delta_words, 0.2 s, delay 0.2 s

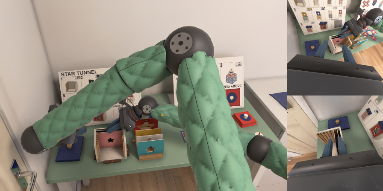R -150 782 764, -83 55 -12, -14 0 99, 18. L -249 650 638, 31 56 77, 93 0 -37, 48. Base. Camera 1719, 0 61 79, 100 0 0

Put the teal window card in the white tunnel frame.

R right 24 up 18 near 2 L right 0 B500500500
